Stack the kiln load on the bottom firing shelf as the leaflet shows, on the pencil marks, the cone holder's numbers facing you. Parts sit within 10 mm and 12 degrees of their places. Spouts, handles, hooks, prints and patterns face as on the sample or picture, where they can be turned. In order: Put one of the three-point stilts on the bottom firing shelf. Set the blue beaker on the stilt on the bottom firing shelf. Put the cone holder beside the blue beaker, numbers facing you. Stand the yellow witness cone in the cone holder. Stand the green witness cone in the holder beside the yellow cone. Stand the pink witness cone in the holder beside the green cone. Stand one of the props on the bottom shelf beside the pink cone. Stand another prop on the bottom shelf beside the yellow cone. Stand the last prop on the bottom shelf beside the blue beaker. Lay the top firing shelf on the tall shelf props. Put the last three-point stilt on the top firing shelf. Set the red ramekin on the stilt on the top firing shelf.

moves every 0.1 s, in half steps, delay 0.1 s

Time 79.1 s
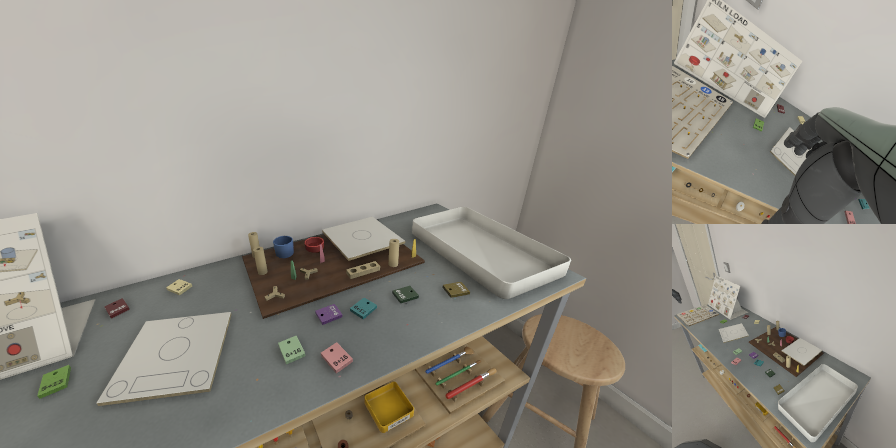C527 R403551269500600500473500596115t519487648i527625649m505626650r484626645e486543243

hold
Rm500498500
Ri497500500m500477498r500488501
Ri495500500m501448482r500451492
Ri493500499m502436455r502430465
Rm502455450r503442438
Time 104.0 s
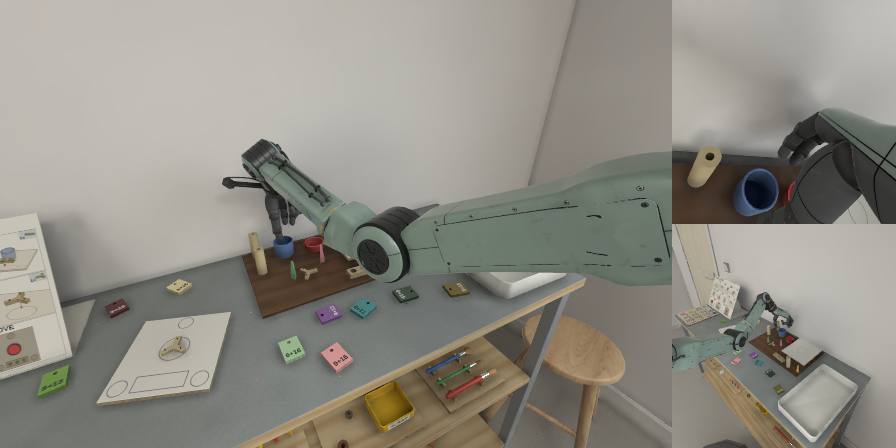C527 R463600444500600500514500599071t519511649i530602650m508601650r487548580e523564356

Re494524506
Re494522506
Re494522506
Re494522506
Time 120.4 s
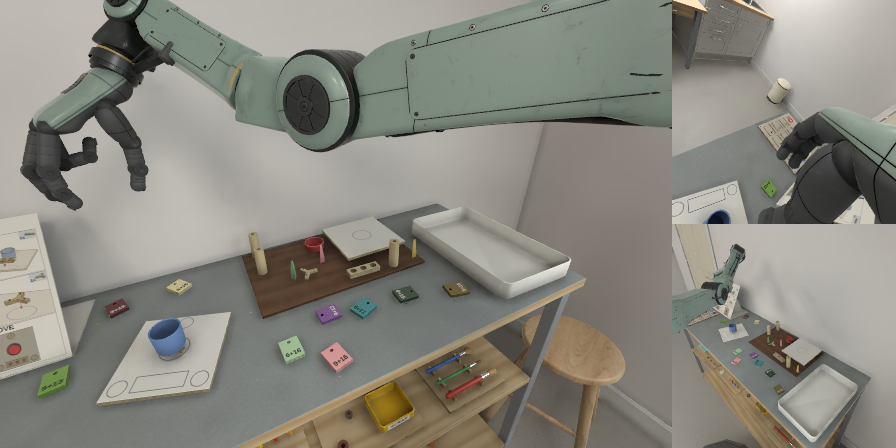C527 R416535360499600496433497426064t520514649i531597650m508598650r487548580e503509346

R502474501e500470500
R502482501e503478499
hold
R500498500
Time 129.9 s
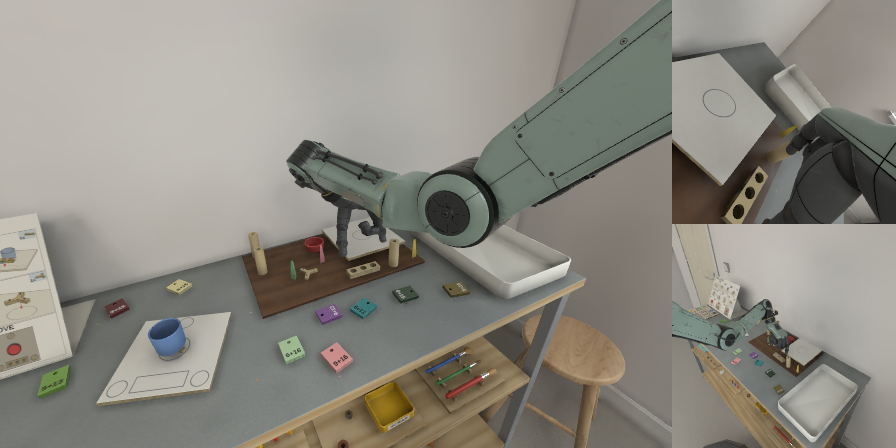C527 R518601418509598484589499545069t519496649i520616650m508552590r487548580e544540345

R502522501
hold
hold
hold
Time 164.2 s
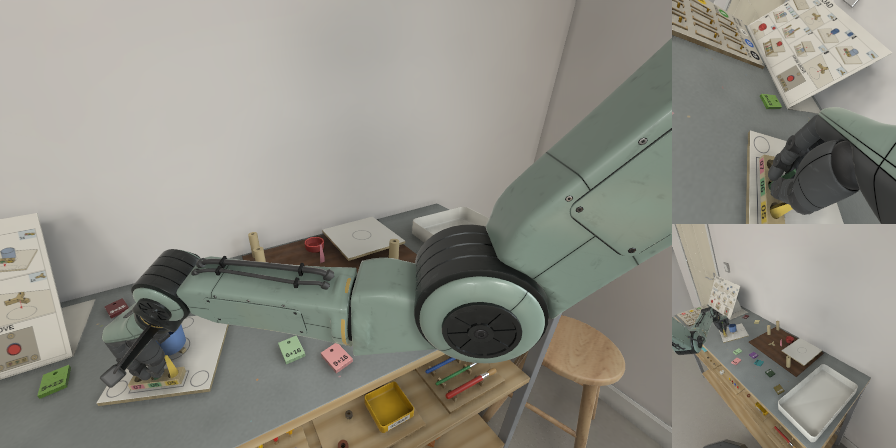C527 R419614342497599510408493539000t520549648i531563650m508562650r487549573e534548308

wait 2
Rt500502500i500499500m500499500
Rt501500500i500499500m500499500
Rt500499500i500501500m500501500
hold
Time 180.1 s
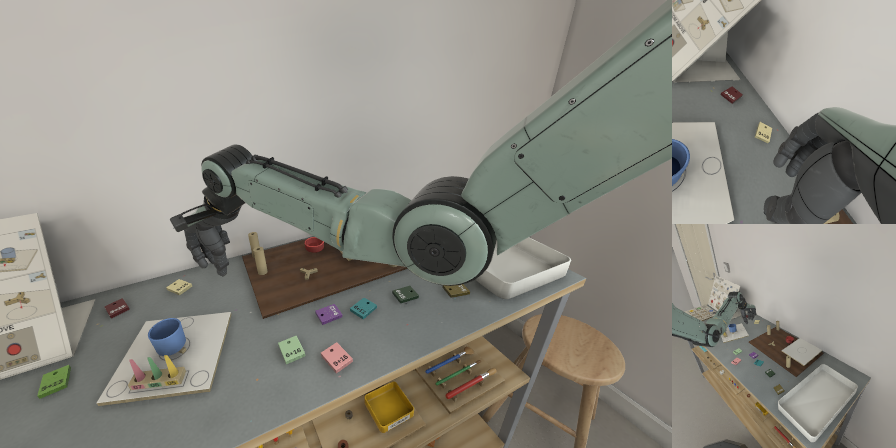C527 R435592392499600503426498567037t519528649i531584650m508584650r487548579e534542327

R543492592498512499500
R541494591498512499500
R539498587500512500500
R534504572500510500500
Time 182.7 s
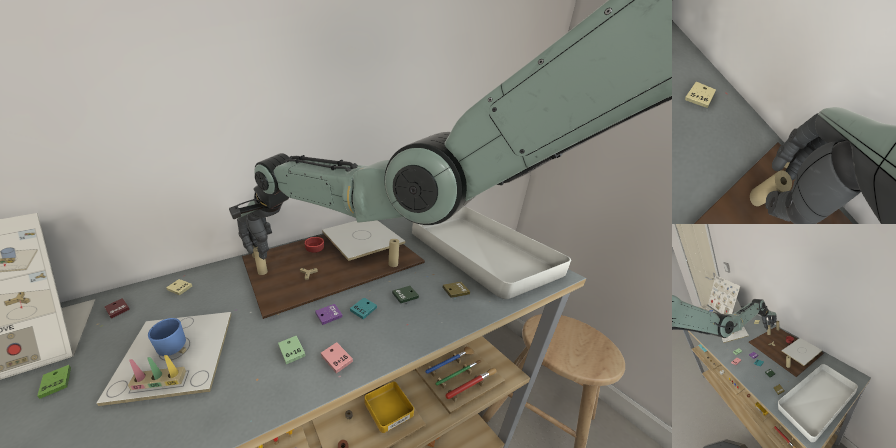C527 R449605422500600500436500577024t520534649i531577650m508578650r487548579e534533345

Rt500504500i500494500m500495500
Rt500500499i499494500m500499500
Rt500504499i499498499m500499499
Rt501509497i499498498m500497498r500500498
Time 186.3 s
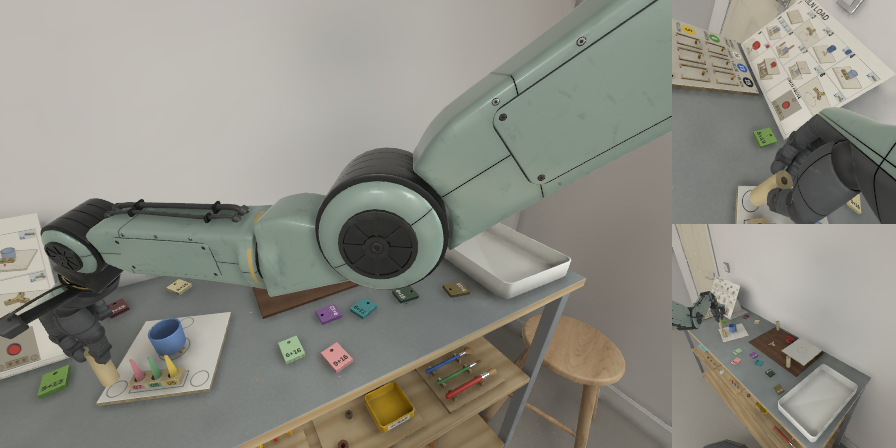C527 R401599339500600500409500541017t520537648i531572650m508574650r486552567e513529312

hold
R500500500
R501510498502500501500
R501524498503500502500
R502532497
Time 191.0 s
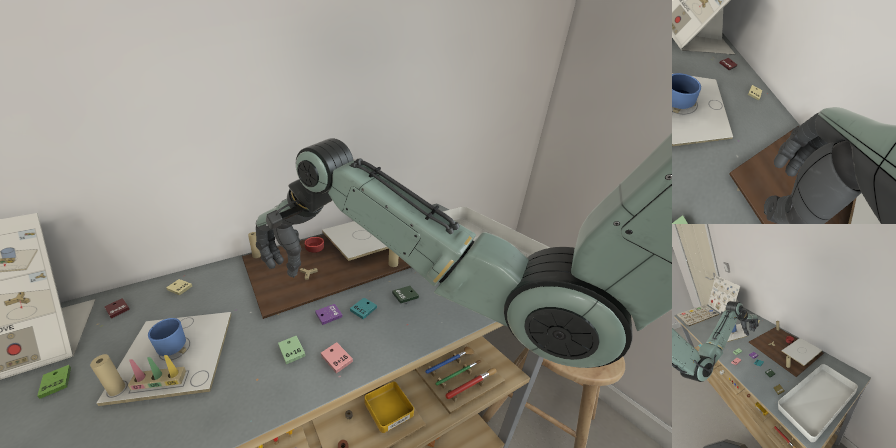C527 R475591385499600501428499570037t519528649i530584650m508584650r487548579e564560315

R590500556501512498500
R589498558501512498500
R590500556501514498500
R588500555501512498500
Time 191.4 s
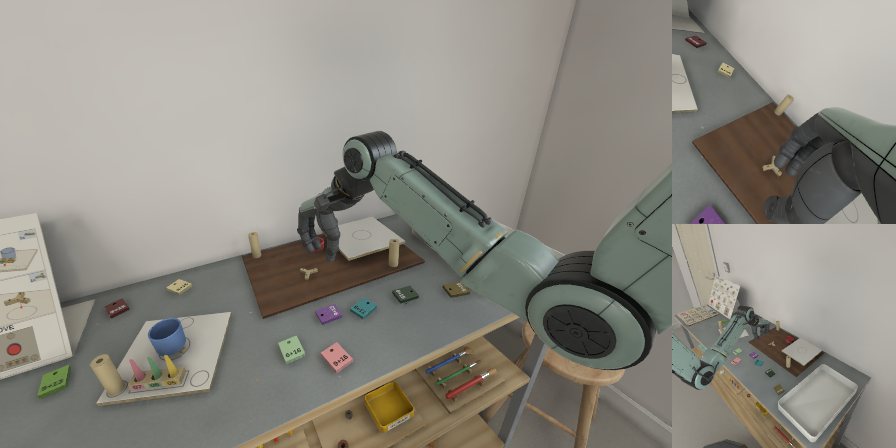C527 R495590398499600501435499576037t519528649i530584650m508584650r487548579e571561315

R588500555499512497500
R588498555498512499500
R590498556500512500500
R588500555501512498500
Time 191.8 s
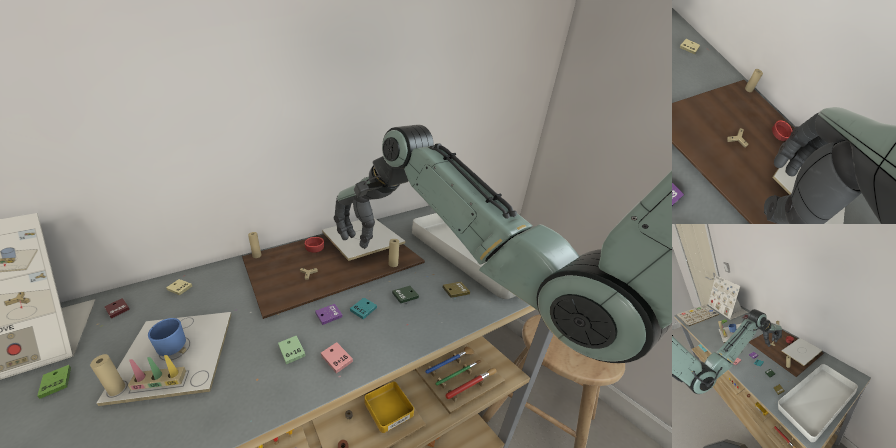C527 R515590410500600500443500582037t519528649i530584650m508584650r487548579e576561317

R585502553501512498500
R578504549500512500500
R560514537501510498500
R538522522501506498500
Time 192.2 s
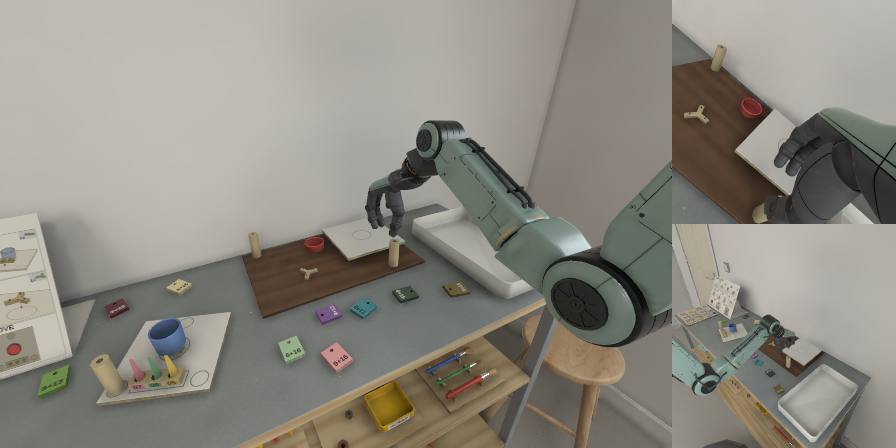C527 R534591422499600500450500587037t519528649i530584650m508584650r487548579e580561321

R518516509
hold
R498500499
hold
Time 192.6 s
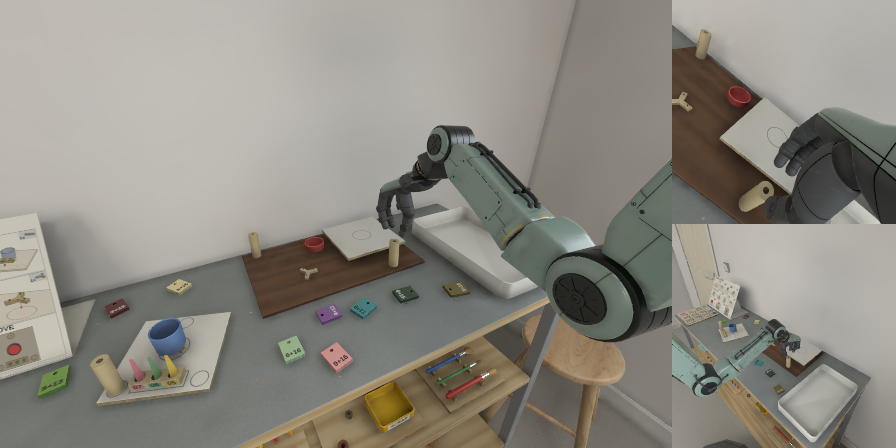C527 R539594425500600500453500588037t519528649i530584650m508584650r487548579e581561321

R500504500
R500518500
R500534500
R498540499
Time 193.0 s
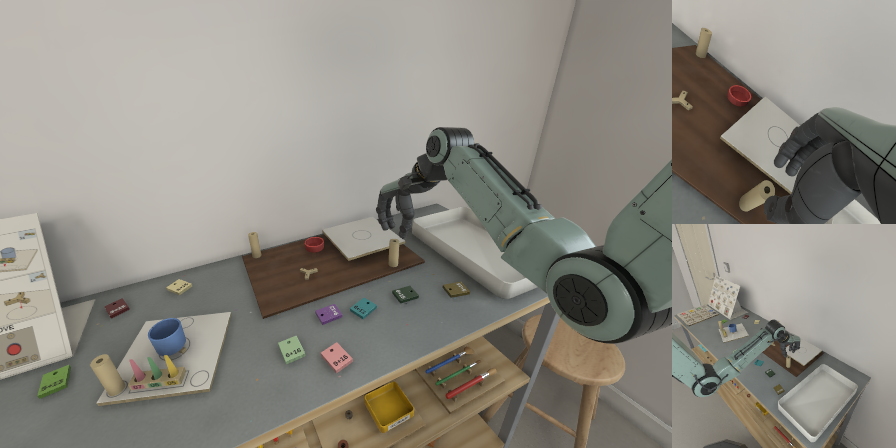C527 R539595425500600500453500588037t519528649i530584650m508584650r487548579e581561321

R500538500500502500500
R500532500
R500522500
hold
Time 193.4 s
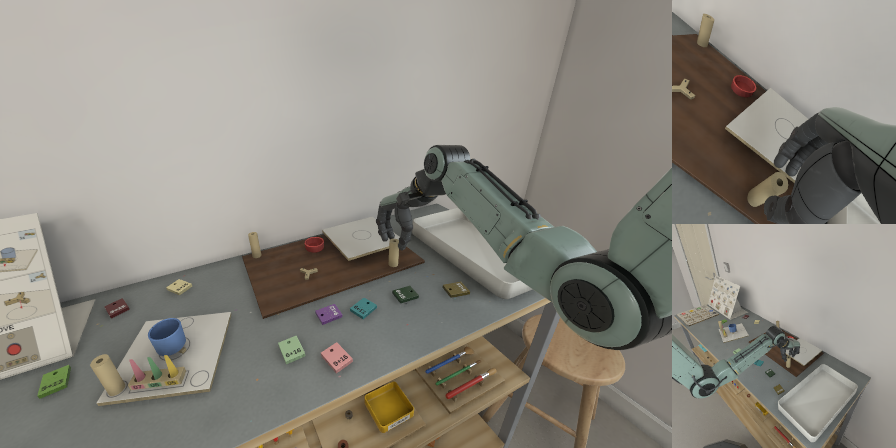C527 R539604425500600500453500588037t519528649i530584650m508584650r487548579e581561319

R500502500
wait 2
Rt500502500i500498500m500498500
Rt500506500i500494500m500494500
hold
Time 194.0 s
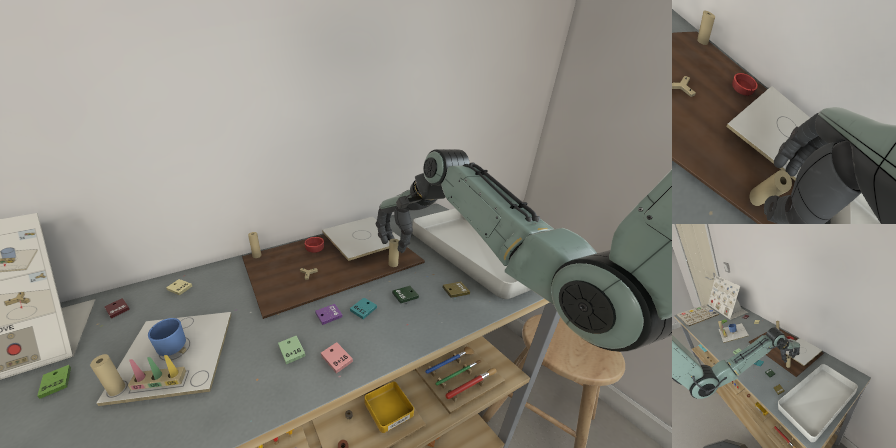C527 R539605425500600500453500588036t519528649i530584650m508584650r487548579e581562319

Rt500505500i500494500m500494500
Rt500504500i500494500m500494500
Rt500504500i500494500m500494500
Rt500504500i500494500m500494500
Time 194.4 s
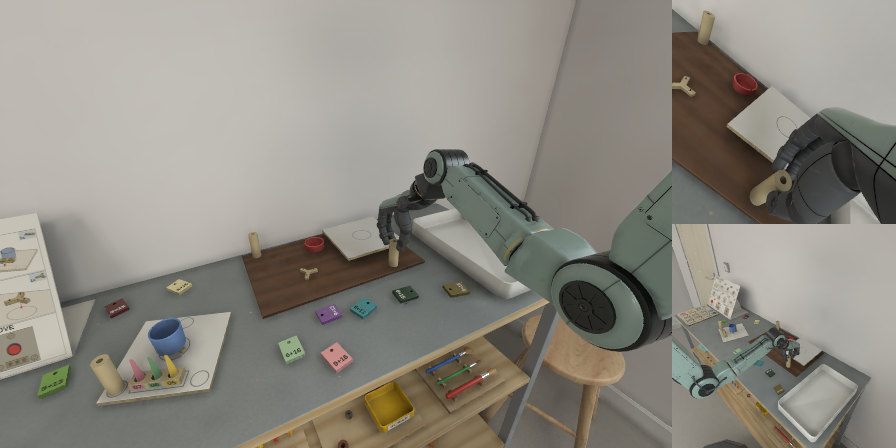C527 R539605425500600500453500588022t519535649i530576650m508576650r487548579e581562319

Rt500499500i500499500m500494500
Rt501502499i500497499m500499499
Rt501507498i500496498m500499498r500500499
Rt501512497i499494498m500498498r500500496
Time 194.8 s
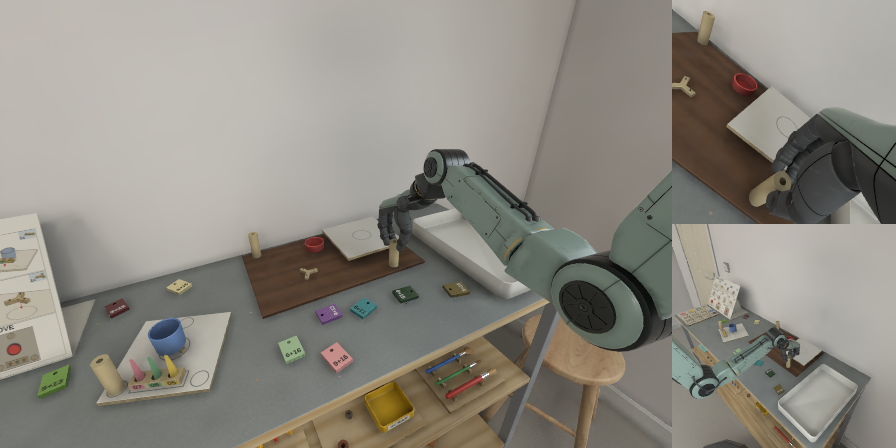C527 R539605425500600500453500588019t519534649i531573651m508571651r487548579e581562319

Rm500497499
Rr500500496
Rm499496499r500500497
Rr500500497
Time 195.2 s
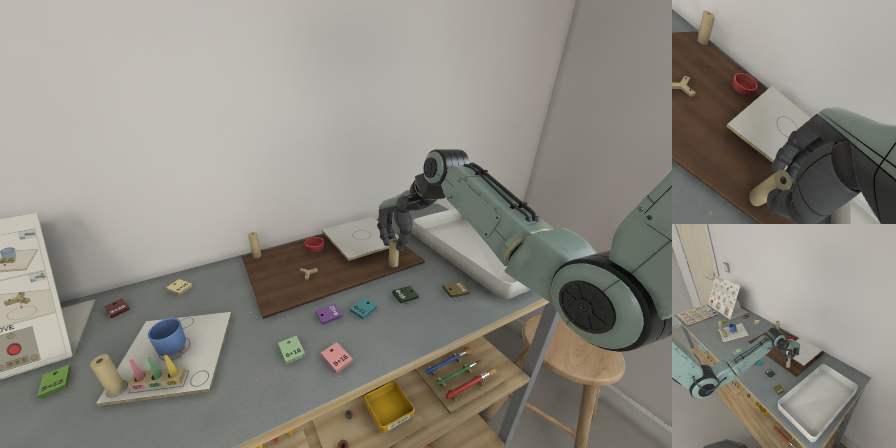C527 R539605425500600500453500588017t519536648i531573650m508572650r487548575e581562319

Rr500500497
Ri499493498r500501497
R498496499t501511497r500501497
R495474497r500501497
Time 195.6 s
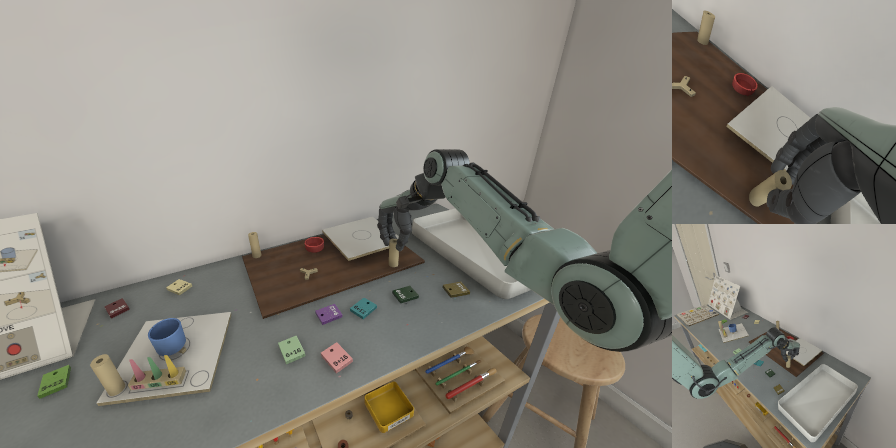C527 R539605425500600500453500588017t519536648i531573650m508571650r487549571e581562319

R486450488
R459450468500498500500m500496498r499501498
R432464446
R418480435
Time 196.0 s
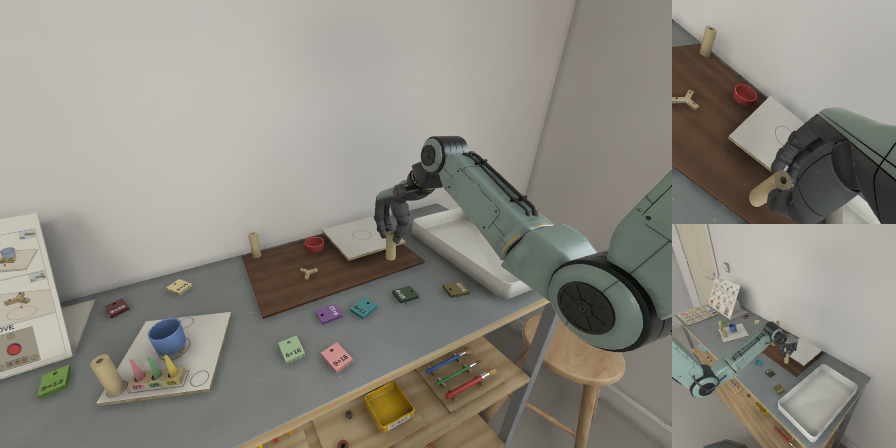C527 R535597422500600500453500588016t519537648i531573650m508571650r487550568e580562318

R415492433t501510498r500502500
R415496433
R415498433
R417498434
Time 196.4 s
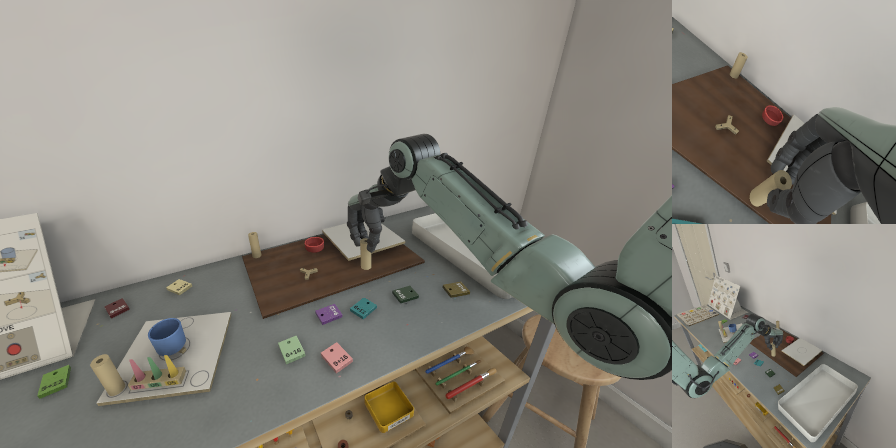C527 R516594407500600500453500588017t519536649i531573650m508571650r486552568e578563312

R417496434499498502500
R415496433
R415496433
R417496434
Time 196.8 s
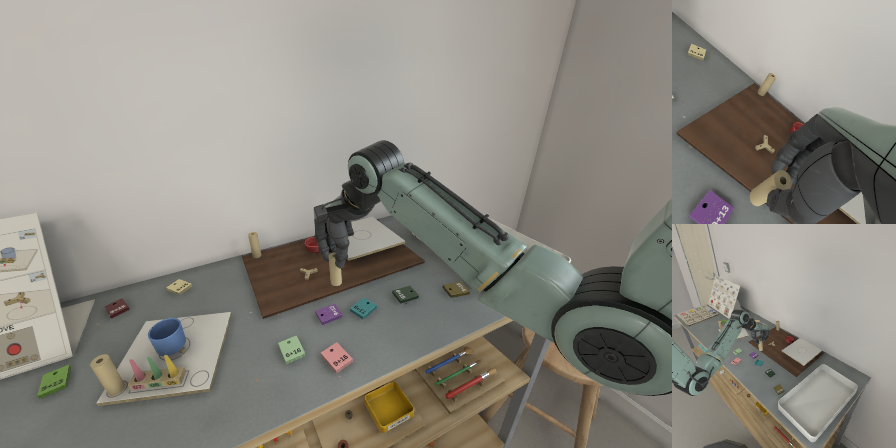C527 R497593392500600500452500588017t519536649i531573650m508571650r486552568e574563309

R417498434500498500500
R417498434
R415496433
R415496433
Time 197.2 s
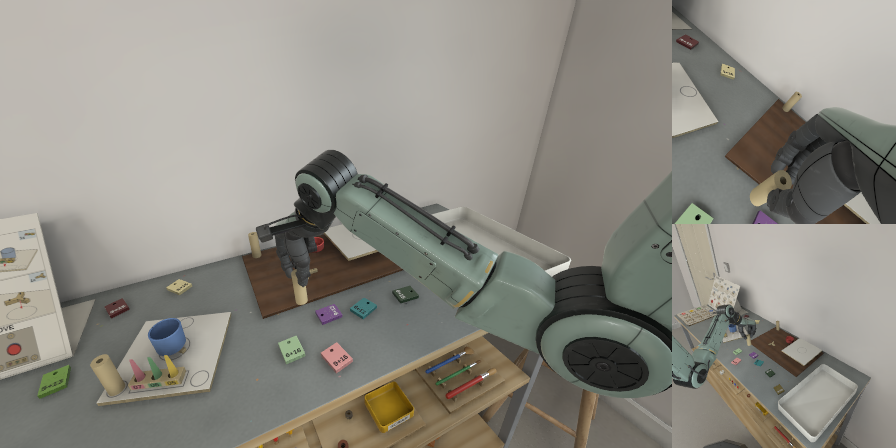C527 R479593377500600501452499588016t519536649i531573650m508571650r486552568e566561308

R417496434499498502500
R417496434
R417496434
R417498434
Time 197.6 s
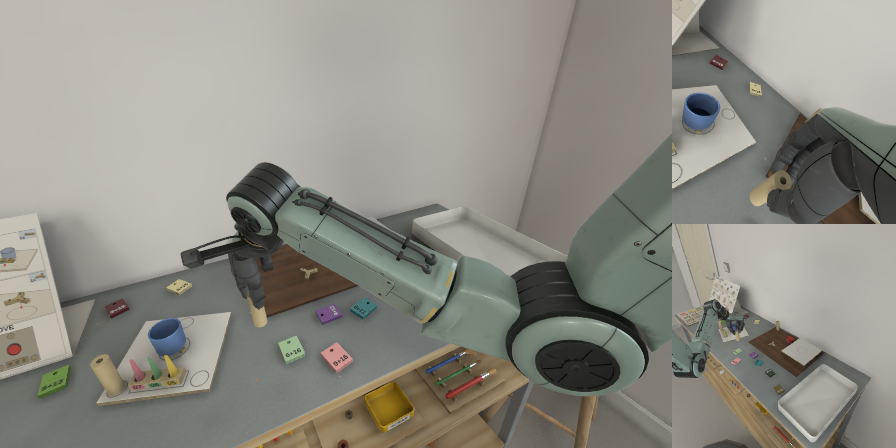C527 R460592362500600501451500587016t519536649i531573650m508571650r486552568e555558307

R418500435
R425508439499498502500
R437518450
R463528469
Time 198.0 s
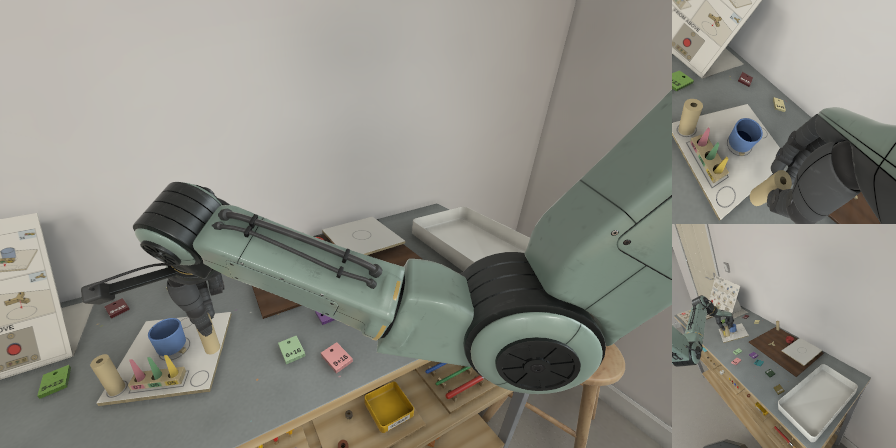C527 R442593347500600501451500587016t519536649i531573650m508571650r486552568e543553305

R486532488
R500522500
hold
hold
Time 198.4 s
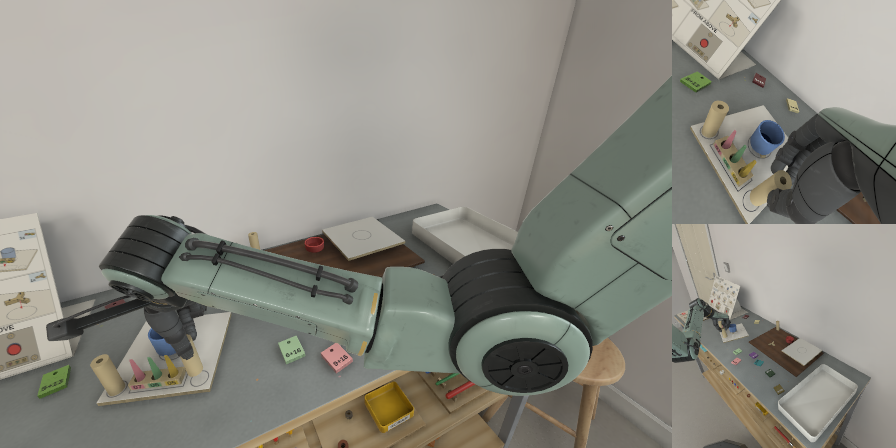C527 R436599343500600500450500587016t519536649i531573650m508571650r486552568e539552303

hold
R500516500
R502532501499500502500
R502530501
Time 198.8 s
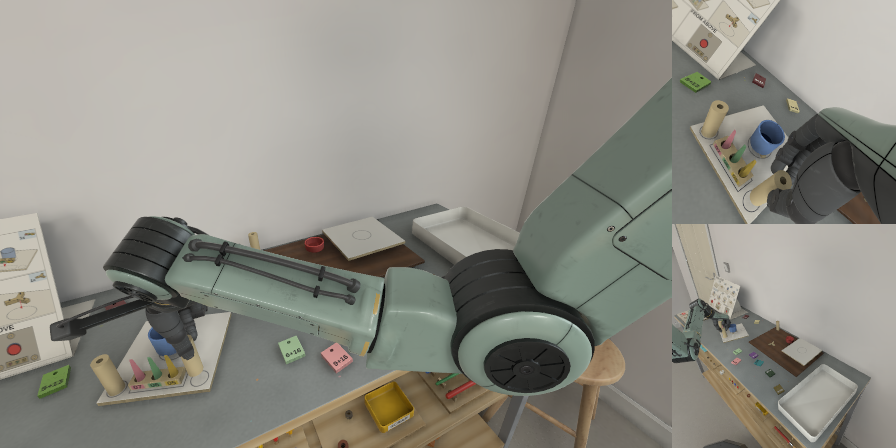C527 R436600343500600500450500587016t519536649i531573650m508571650r486552568e540552303

R502518501
R500508500
Rt501511497m500497499
hold
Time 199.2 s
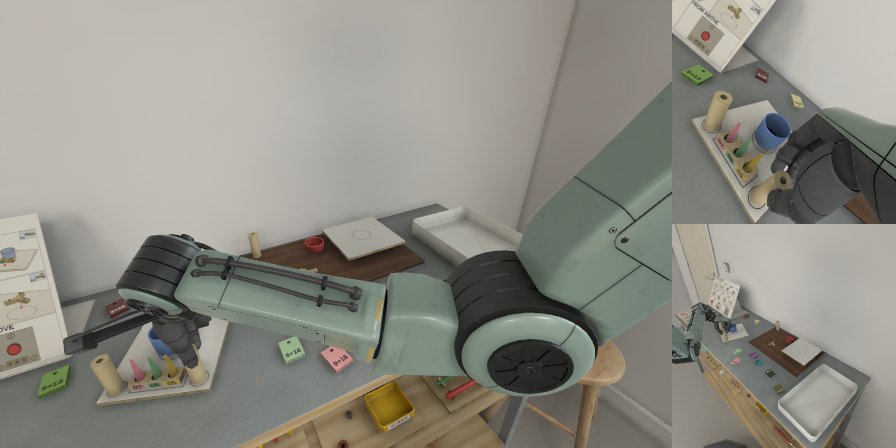C527 R437605343499600500450500587016t519536649i531573650m508571650r486552568e541552303

hold
Rt501505499i499496499m500498499
Rt500499500i500499500m500499500
Ri500501500m500501500
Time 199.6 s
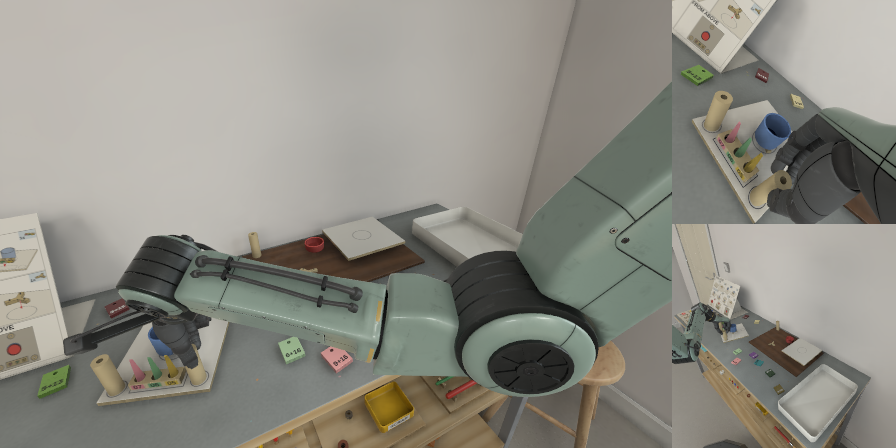C527 R437605343499600500450500587017t519536649i531573650m508571650r486552568e541552303

hold
Rt500499500i500501500m500502500
Ri500501500
Rt500495500i500506500m500505500r500500501
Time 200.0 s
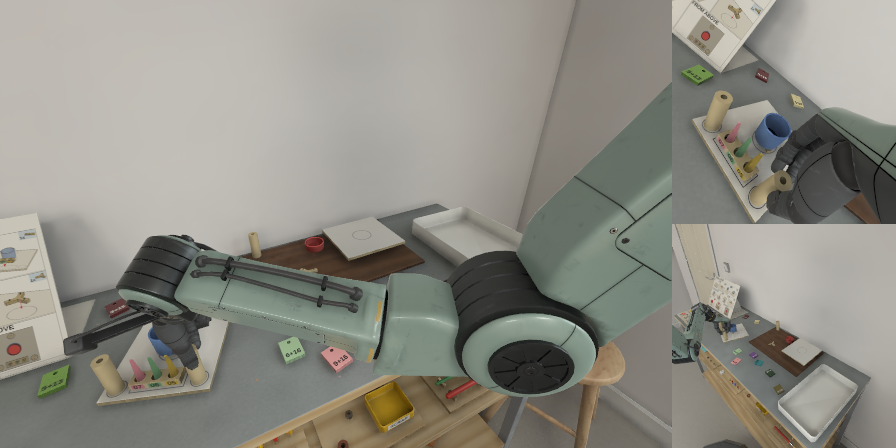C527 R437605343499600500450500587020t519534649i531574650m508573650r486552568e541552303

Rm500507500r500498505
Rt501498500r500499506
Rt501501500r500499506
R500486500r500499506
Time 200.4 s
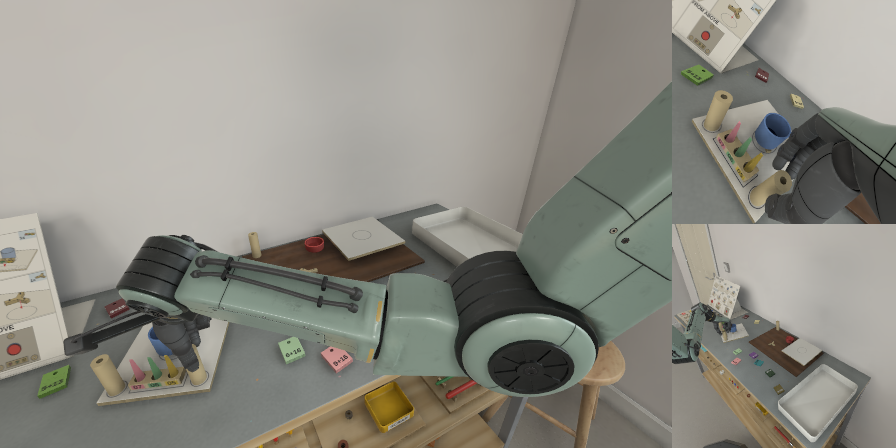C527 R437605343499600500450500587030t519530649i531580650m508580650r486551573e541552303

R500462500r500498505
R500444500t500501500r500498504
R500436500
R500450500
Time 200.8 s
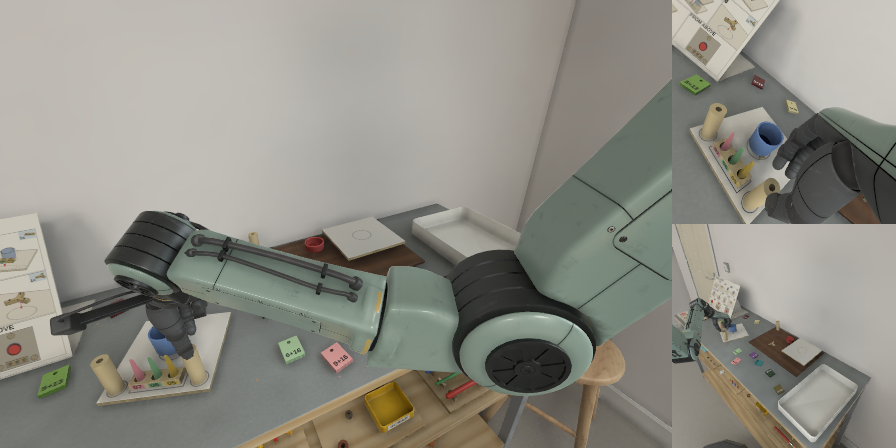C527 R437596343499600500450499587029t519532649i531580650m508580650r486548579e540552303

R500478500
R500496500
hold
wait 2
R500498500
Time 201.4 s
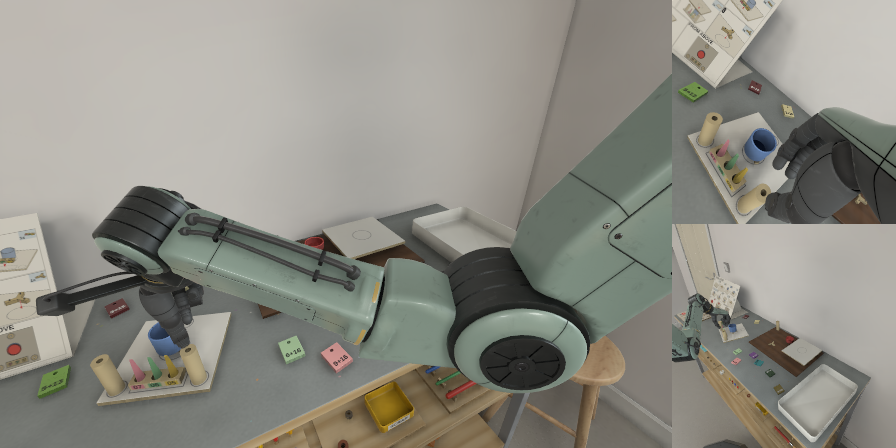C527 R437591343499600500450500587029t519532649i531580650m508580650r486548579e539551304

Re497506501
Re494512501
Re494518501
Re494520501
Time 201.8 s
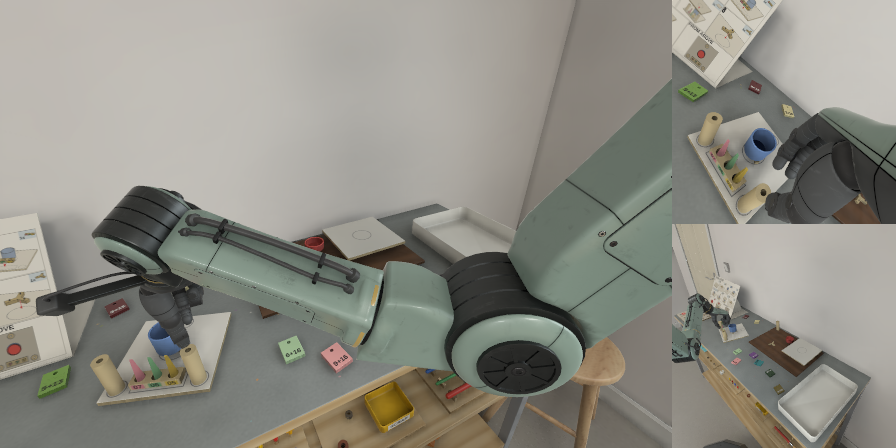C527 R437591343499600500450500587029t519532649i531580650m508580650r486548579e539553304

Re492522502
Re492526502
Re489528502
Re489530502
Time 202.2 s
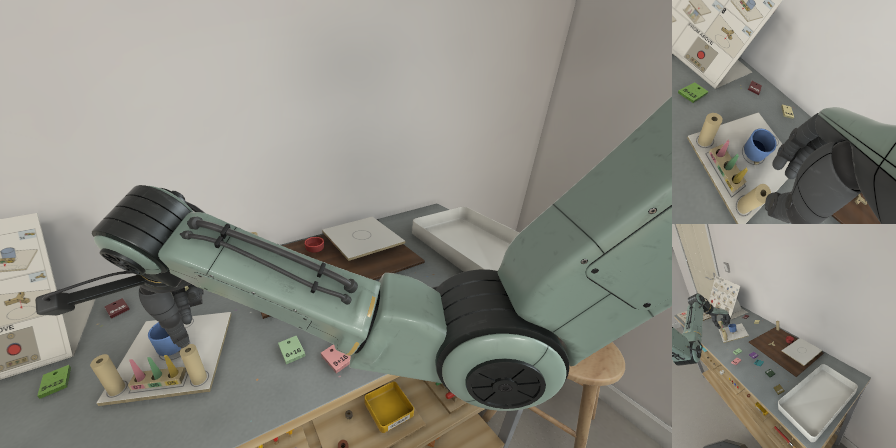C527 R437591343499600500450500587029t519532649i531580650m508580650r486548579e537558304

R500498500e486530503
Re486530503
Re486530503
Re486530503
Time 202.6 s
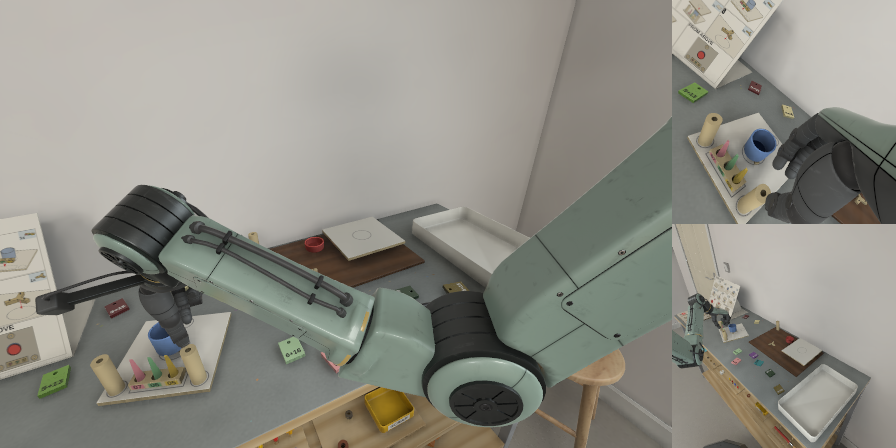C527 R436591343499600500450499587029t519532649i531580650m508580650r486548579e535565304

Re486530503
Re483528503
Re483528503
Re483528503
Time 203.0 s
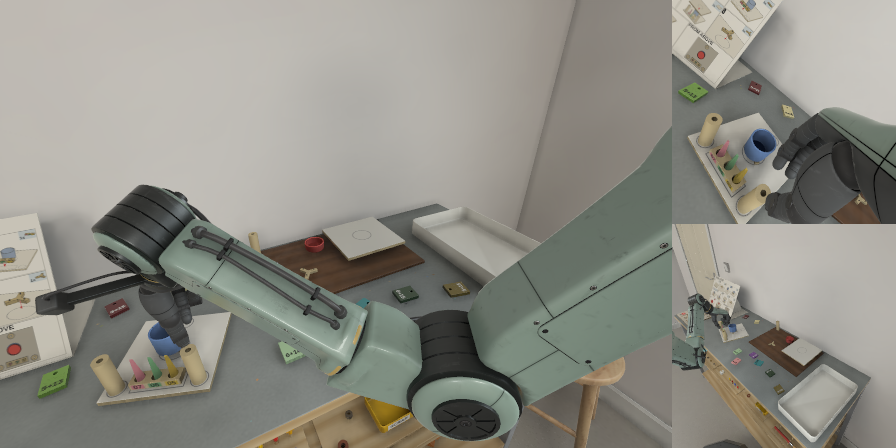C527 R437591343499600500450500587029t519532649i531580650m508580650r486548579e532572305

Re483528503
R500500500e483528503
Re483526503
Re482524505
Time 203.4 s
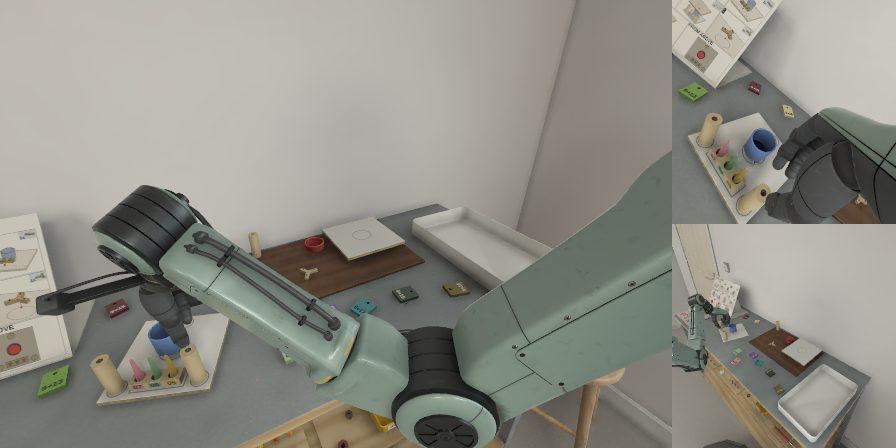C527 R437591343499600500450500587029t519532649i531580650m508580650r486548579e529578306

Re483522503
Re486518503
R500500500
Re494508501
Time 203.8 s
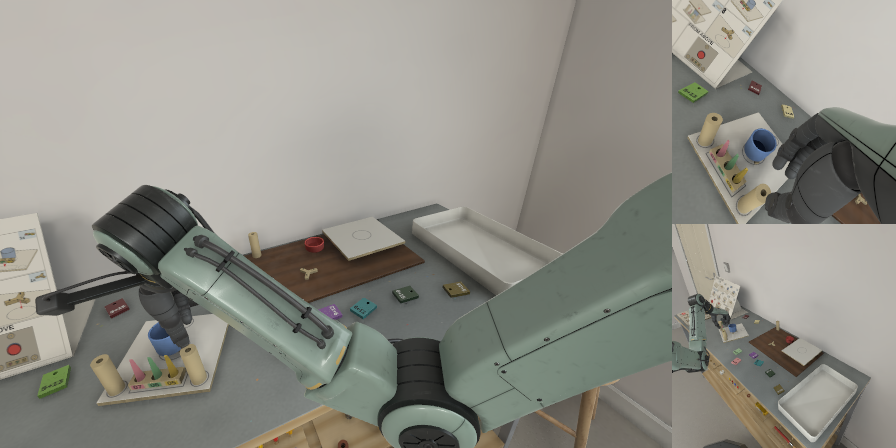C527 R436591343499600500450500587029t519532649i531580650m508580650r486548579e525583306

hold
hold
hold
hold
hold
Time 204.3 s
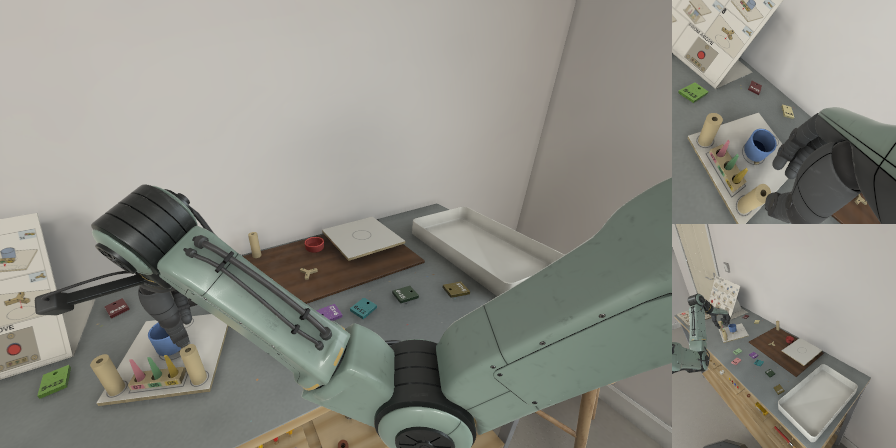C527 R437591343499600500450500587029t519532649i531580650m508580650r486548579e525584306

Rt500494501i499508501m500495496
Rt499480503i496523503m499480481
Rt500467501i495533501m499473461
Rt501466498i492532497m500482455
Rt501474496i493522495m501495466
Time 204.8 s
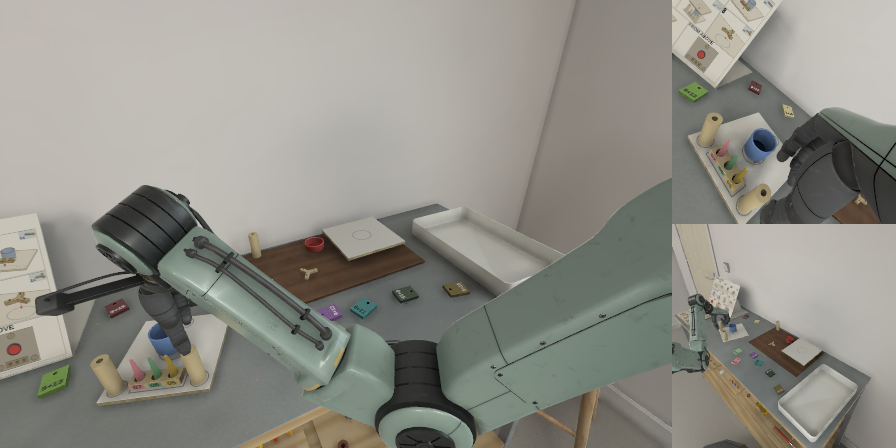C527 R437591343499600500450500587049t519513651i528603653m507559628r486548579e525584306

Ri494511496m501499483
Rm500498492
Rm500499495
Ri500503499
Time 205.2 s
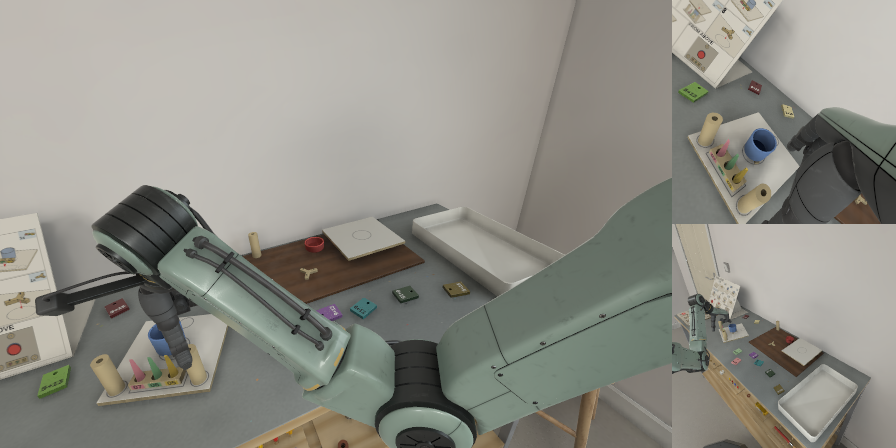C527 R437591343499600500450500587081t520487648i520622649m508552593r486548579e525584306

hold
hold
R501500524502490497500t500505501i500499500
R501500553504482493500t500508501i500495501
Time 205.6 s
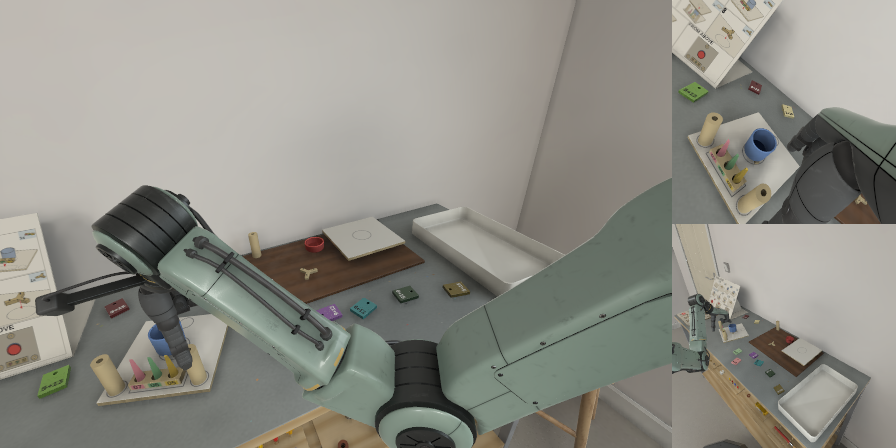C527 R437591343499600500450500587081t520487647i520623649m508553590r486548579e525584306

R502500573507476490500t500511501i500492501
R502500585508470488500t500511500i500493499
R501498587508468491500t500510500
R503498588510468492500t500510500i500498498
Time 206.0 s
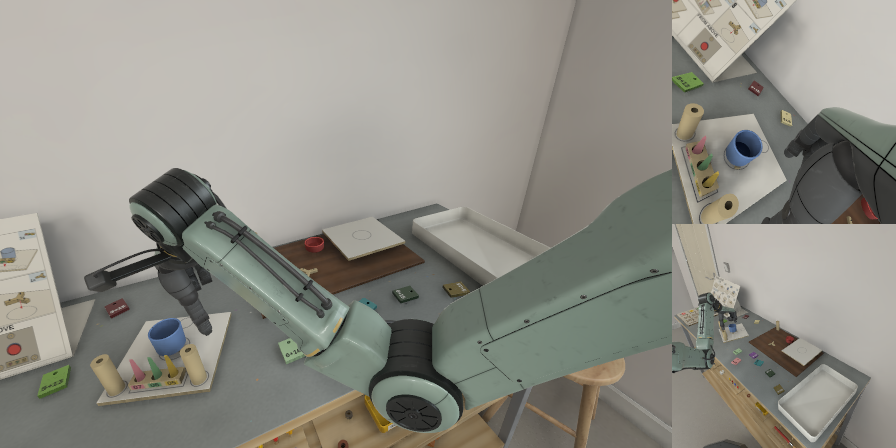C527 R437591358506600505435500576063t520499649i520611652m508553590r486548579e524582314

R503500588511468490500t500510500i500497499
R503500588512470493500t500511500i500493500
R504500586512470493500t500511500i500490500
R504500586512468493500t500510500i500489500
